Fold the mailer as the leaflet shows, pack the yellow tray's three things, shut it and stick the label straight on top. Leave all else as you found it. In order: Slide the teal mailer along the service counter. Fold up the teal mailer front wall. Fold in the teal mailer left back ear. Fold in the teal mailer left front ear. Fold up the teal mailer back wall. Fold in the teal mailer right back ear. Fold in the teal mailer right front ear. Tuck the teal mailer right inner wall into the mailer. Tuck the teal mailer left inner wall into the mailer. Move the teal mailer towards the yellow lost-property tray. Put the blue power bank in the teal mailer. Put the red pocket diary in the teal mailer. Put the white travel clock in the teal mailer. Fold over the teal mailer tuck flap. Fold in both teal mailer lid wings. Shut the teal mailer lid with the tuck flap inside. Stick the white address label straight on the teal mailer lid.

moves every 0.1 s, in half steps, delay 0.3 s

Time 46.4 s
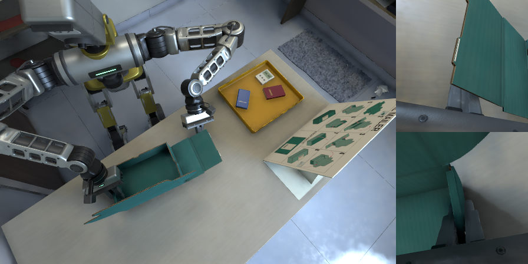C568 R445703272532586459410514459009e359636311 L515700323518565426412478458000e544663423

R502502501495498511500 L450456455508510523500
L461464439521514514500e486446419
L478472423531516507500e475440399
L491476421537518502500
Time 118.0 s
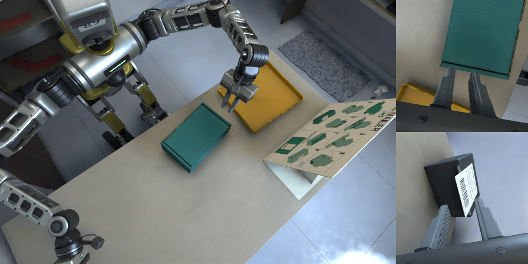C568 R431689202528530409509405471036e356664291 L536674347477593471426503567021e528644429

R508504477
hold
hold
R500500500500500500470
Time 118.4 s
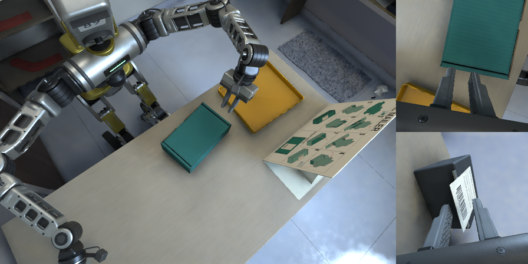C568 R434691193528528408508404474031e363664288 L536674347477593471426503567021e528644429

hold
hold
R499506502
R499504502
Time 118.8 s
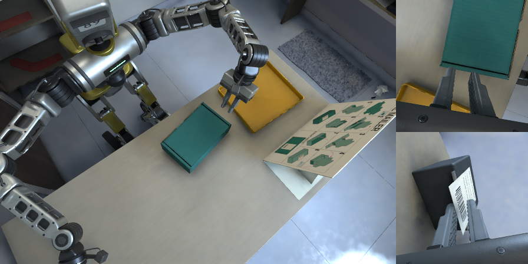C568 R434691193528527408508404474002e364664288 L536674347477593471426503567021e528644429

R500488500506498502500
R501468496510500503500
R502446486515500504500
R504434478523500508500
R507428477526500510500
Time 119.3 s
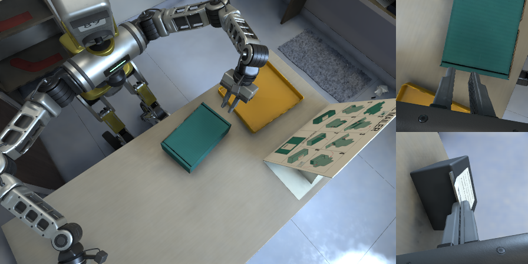C568 R434689193528528408508404473000e364663288 L536674347477593471426502567021e528644429

R510432480527500508500
R508458488518498503500
R505488497506498502500
hold
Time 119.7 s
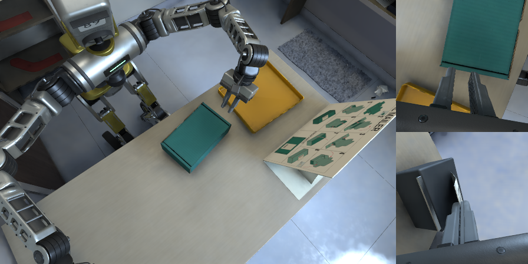C568 R435676188525543413513410459000e371655288 L536674347477593471426503567021e528644429

hold
R523494550502494501500
R545490598506490502500
R554486617507488504500
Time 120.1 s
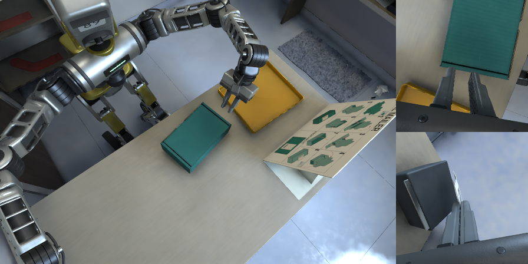C568 R436670187525550417515414452000e377652288 L536674347477593471426503567021e528644429

R556488616507486504500
R555488615510486503500
R554488617510488503500
R556490618507488504500
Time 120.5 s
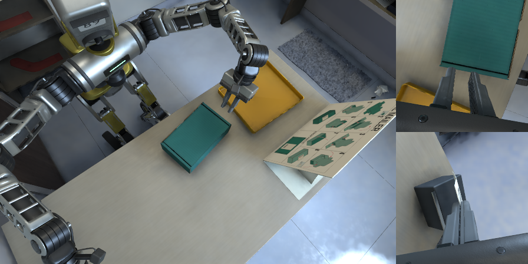C568 R444668204530553421519415450000e370650290 L536674347477593471426502567021e528644429

R556490616507486504500
R556490616509486505500e521470508
R556492616509488505500e526466510
R556496618506488502500e531468509
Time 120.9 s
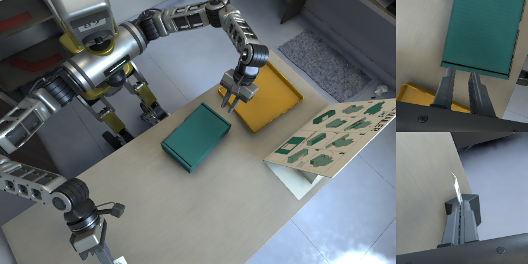C568 R456666229536558427526419448000e369647291 L536674347477593471426502567021e528644429

R555500615502486499500e533472507
R555502615499486498500e537474508
R555508615495486496500e543472510
R556510616493486494500e551472512
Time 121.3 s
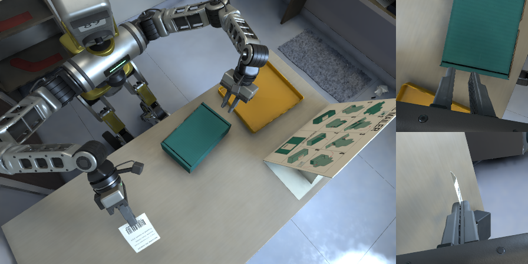C568 R468664255541563434533422447000e374640293 L536674347477593471426502567021e528644429

R555510613494488492500e560472517
R555514613493488494500e567472521
R555512615493486494500e575470528
R555512615493486494500e580472533
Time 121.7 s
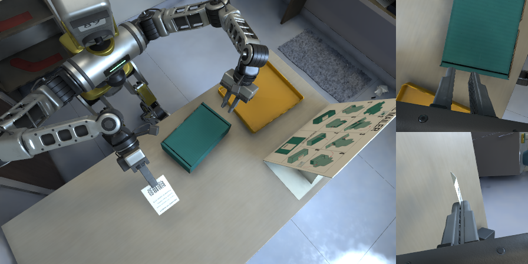C568 R480665281550559436536419453000e384634295 L536674347477593471426503567021e528643429

R555512613493486494500e584476541
R555514613493486494500e588480550
R550518608493488494500 L497502497
R533536576495492495500 L476506474
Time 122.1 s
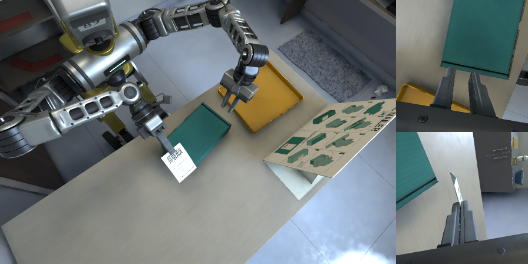C568 R492668306558553438536415461000e400628301 L536674347477593471426503567021e528643429

R512552539 L454510451
R495556519500498500500 L444512440
R487548517 L446512441
R486544513 L446512441
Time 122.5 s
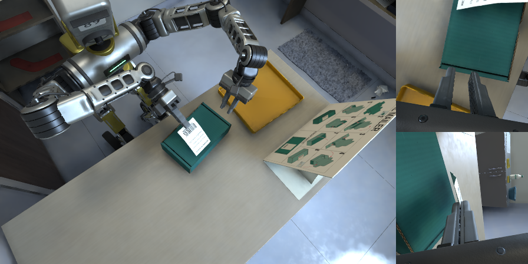C568 R502673328565547441535412468000e418625311 L534675345477593470426503567021e528643428

R489538509 L449510444
R493524504 L468508466
hold
hold
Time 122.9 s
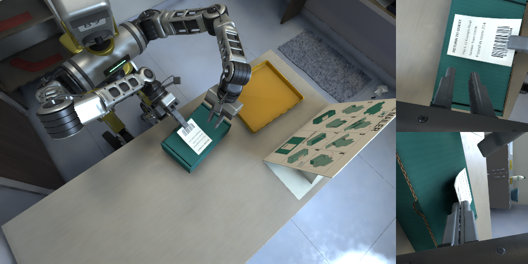C568 R500684332566547442535412469000e423629312 L522678332477593471426502567021e525643417

hold
hold
hold
hold
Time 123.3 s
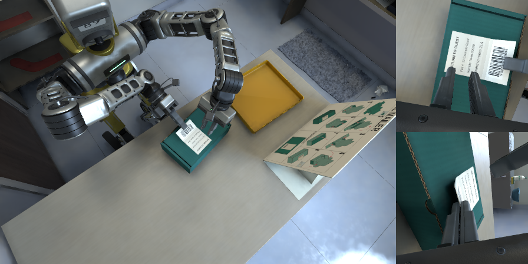C568 R499687333566547442535412469000e425630312 L518679327477593471426502567021e523643414

R499498498
hold
hold
R500500500
hold
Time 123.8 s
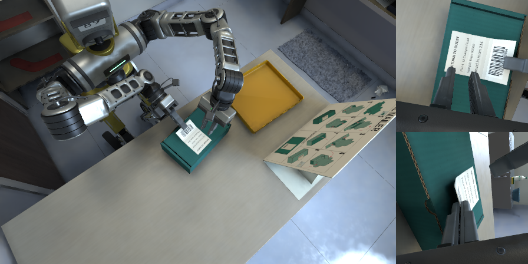C568 R499687333566547442535412469000e424630312 L518679327477593471426503567021e524643414

L494512492
L484532477500498500500
L479546471
L483544479
L491538489
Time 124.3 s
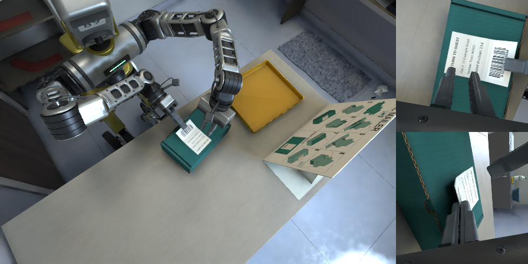C568 R499687333566547442535412469000e424630312 L517681326477593470426503567021e524644413

L497534497
L500524500
hold
R500498500500500500513 L500514500
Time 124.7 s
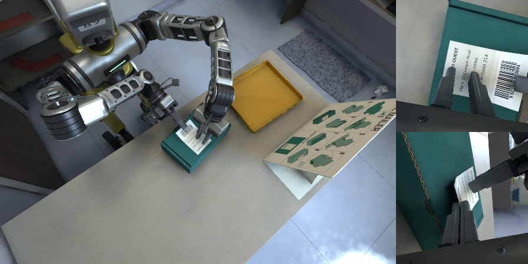C568 R499687333566547442535412469000e424630312 L514690322477593471425502566021e523647410

R500494500
R499492502500500500509
R498494501
R489494509
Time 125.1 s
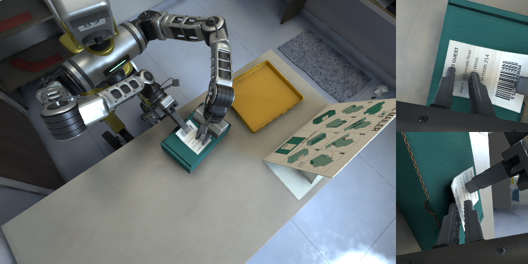C568 R499687332566547442535412469013e425630312 L513691322476592470425502566021e524648410

R476492520e494484513
R456484517 Le498496501
R436470492501500502500
R426468460514500516500 L500496500
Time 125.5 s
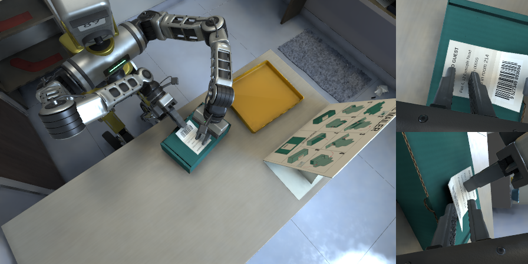C568 R498685334566547442535412469017e424629312 L514691322477592470425503566021e524648410

R426476439536502541500 L499468502
R425484429550502558500 L478456519
R425486429555500561500 L442474552
R443492446545498548500 L437502559
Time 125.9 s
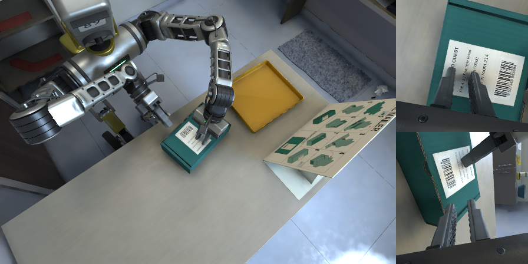C568 R483679330561558445543418462017e411625308 L514690322477593471425502566021e523647410

R472496475521498522500 L463518535
R493502494505500505500 L486530513
L497538503
L500532500
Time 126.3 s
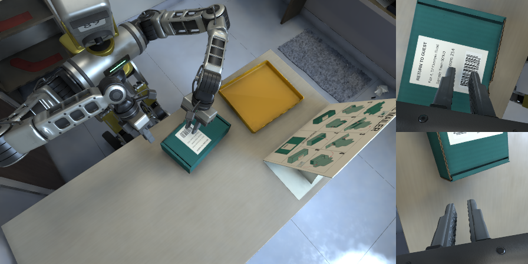C568 R470677317533590472568457440017e391633296 L503686331477593470425503566021e525643418

hold
hold
hold
hold
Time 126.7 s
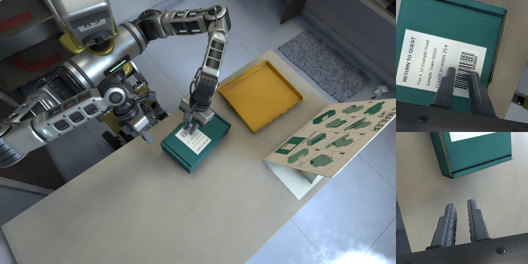C568 R469677317532591472568458440017e390634296 L502691332477592470425503566020e526645420

hold
hold
R502500499
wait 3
R501502498500500500533 L500482500
L504454501
R500500500 L517440513e494474515
L534448533
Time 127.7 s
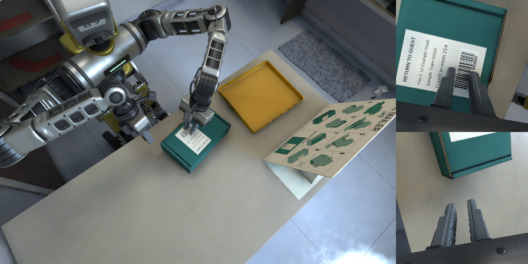C568 R470677317532591472568458440017e390634296 L502691332477593470425503566021e526645420

L557462549
L568472559
L573476564
L573478564500500500530
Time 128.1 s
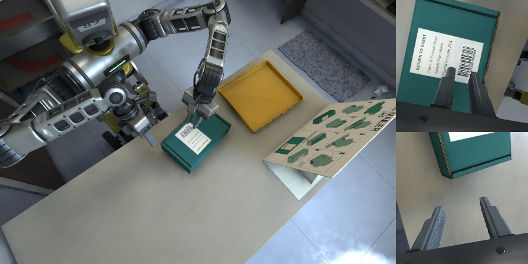C568 R470677316532591472568458440050e390634296 L508680337477593470425503566021e527641426

L573478564e506506552
L568478561e502500544
L542486537
L513496512
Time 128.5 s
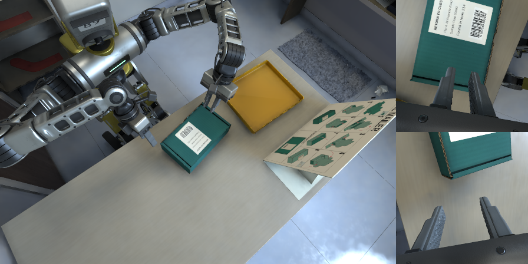C568 R470677316532591472568458440050e390634296 L524674351477592470425503566041e529643438

hold
hold
hold
hold
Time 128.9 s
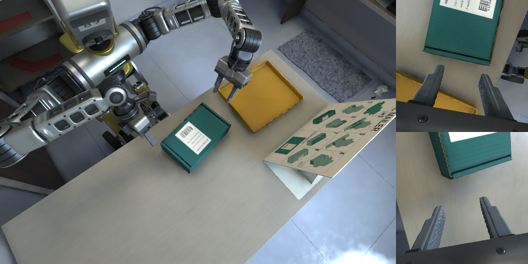C568 R470677316532591472568458440050e390634296 L531672358477592470425503566051e529643441

hold
hold
hold
hold
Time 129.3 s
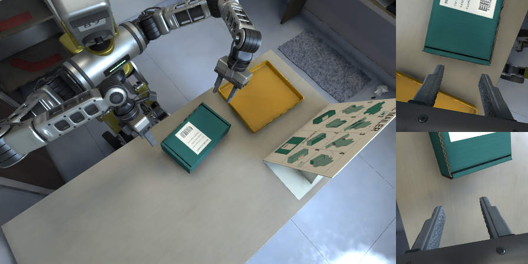C568 R470677316532591472568458440050e390634296 L531672358477593470425503566051e529643441

hold
hold
hold
hold
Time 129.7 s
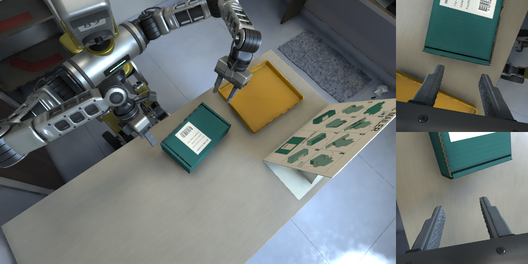C568 R470677316532591472568458440050e390634296 L531672358477593470425503566051e529643441

done
